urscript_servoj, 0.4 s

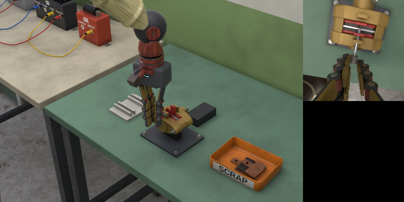R joints 12 24 29 81 -1 46 -46, 642 -137 958, 0 -1 -100, 56 -83 0, 12. Torso joints 264. Camera 231 -1146 1752, 31 77 -56, 92 -40 -4
servoj([0.2181, 0.4275, 0.5107, 1.4053, -0.0094, 0.7953, -0.8074])
rq_move(231)
set_torso([0.264])

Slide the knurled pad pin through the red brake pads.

servoj([0.2003, 0.4714, 0.4924, 1.3537, -0.0048, 0.8134, -0.7968])
rq_move(255)
